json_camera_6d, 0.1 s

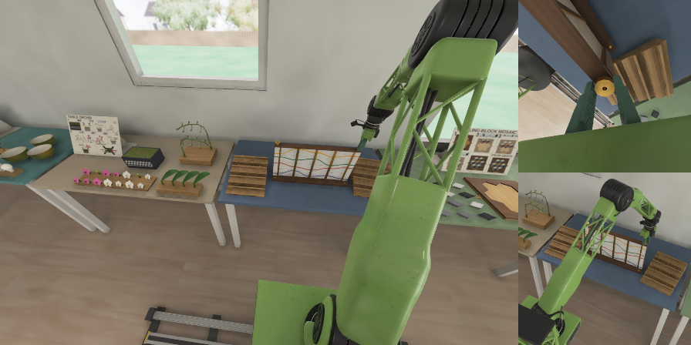R 559 -131 963, 0 72 70, 47 -61 63, 30. Base. Camera 1588, 0 -72 -70
{"arm": {"position": [0.559, -0.131, 0.963], "rotation": [-0.882, -0.331, 0.337, 0.472, -0.615, 0.632], "gripper": 0.030}, "base": [0.000, 0.000, 0.000]}

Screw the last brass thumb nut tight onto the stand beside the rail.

{"arm": {"position": [0.559, -0.131, 0.963], "rotation": [-0.775, -0.442, 0.451, 0.631, -0.540, 0.556], "gripper": 0.020}, "base": [0.000, 0.000, 0.000]}
